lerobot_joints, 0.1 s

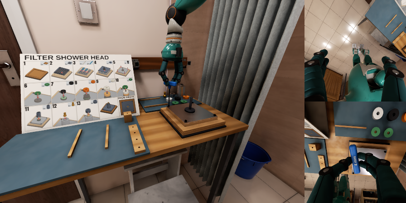R joints -21 134 4 98 133 -54 117, 394 -486 153, 1 2 -100, -43 -90 -3, 10, tips 0 -14 145, 12 12 146, -12 15 146. L joints 122 78 -66 115 -53 101 -16, 342 184 389, 0 -7 -100, 4 -100 7, 126, tips 0 75 145, 12 -74 147, -12 -74 147. Torso joints 465. Base. Head -52 22. Camera 165 -73 251, 58 -73 -37, -78 -62 0
{"right_j1.pos": -21.4, "right_j2.pos": 133.6, "right_j3.pos": 3.9, "right_j4.pos": 97.8, "right_j5.pos": 132.7, "right_j6.pos": -53.5, "right_j7.pos": 117.3, "right_grip.pos": 8, "right_thumb_x.pos": 0.0, "right_thumb_y.pos": -13.9, "right_thumb_z.pos": 145.2, "right_index_x.pos": 11.5, "right_index_y.pos": 12.3, "right_index_z.pos": 146.2, "right_middle_x.pos": -11.5, "right_middle_y.pos": 14.7, "right_middle_z.pos": 146.0, "left_j1.pos": 121.6, "left_j2.pos": 78.4, "left_j3.pos": -66.5, "left_j4.pos": 115.4, "left_j5.pos": -52.8, "left_j6.pos": 101.2, "left_j7.pos": -16.4, "left_grip.pos": 100, "left_thumb_x.pos": 0.0, "left_thumb_y.pos": 75.1, "left_thumb_z.pos": 145.4, "left_index_x.pos": 11.5, "left_index_y.pos": -74.0, "left_index_z.pos": 146.6, "left_middle_x.pos": -11.5, "left_middle_y.pos": -74.0, "left_middle_z.pos": 146.6, "t1.pos": 465.2, "forward.pos": 0.0, "left.pos": 0.0, "turn_left.pos": 0.0, "pan.pos": -51.6, "tilt.pos": 21.9}

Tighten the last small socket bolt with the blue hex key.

{"right_j1.pos": -20.2, "right_j2.pos": 136.5, "right_j3.pos": 0.0, "right_j4.pos": 98.5, "right_j5.pos": 136.5, "right_j6.pos": -50.9, "right_j7.pos": 141.9, "right_grip.pos": 0, "right_thumb_x.pos": 0.0, "right_thumb_y.pos": 5.7, "right_thumb_z.pos": 136.1, "right_index_x.pos": 11.5, "right_index_y.pos": -0.4, "right_index_z.pos": 141.1, "right_middle_x.pos": -11.5, "right_middle_y.pos": -5.0, "right_middle_z.pos": 137.3, "left_j1.pos": 121.7, "left_j2.pos": 78.4, "left_j3.pos": -66.4, "left_j4.pos": 115.4, "left_j5.pos": -52.8, "left_j6.pos": 101.3, "left_j7.pos": -16.4, "left_grip.pos": 100, "left_thumb_x.pos": 0.0, "left_thumb_y.pos": 75.1, "left_thumb_z.pos": 145.4, "left_index_x.pos": 11.5, "left_index_y.pos": -74.0, "left_index_z.pos": 146.6, "left_middle_x.pos": -11.5, "left_middle_y.pos": -74.0, "left_middle_z.pos": 146.6, "t1.pos": 464.8, "forward.pos": 0.0, "left.pos": 0.0, "turn_left.pos": 0.0, "pan.pos": -51.5, "tilt.pos": 21.9}
